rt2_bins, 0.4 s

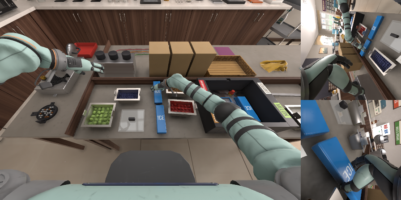R 598 -52 27, 42 0 -91, -1 100 0, 49, tips 13 10 105, 18 71 105, 3 72 105. L 472 256 309, 56 12 -82, -21 98 0, 66, tips 13 0 104, 20 -78 105, 5 -79 106. Base. Head 0 50. Camera 124 1 606, 56 0 -83, 0 -100 0

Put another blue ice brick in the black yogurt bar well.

0 128 127 194 128 128 128 146 128 128 128 128 128 128 128 128 128 128 128 128 128 128 128 47 128 128 128 128 128 128 128 128 128 128 128 128 128 128
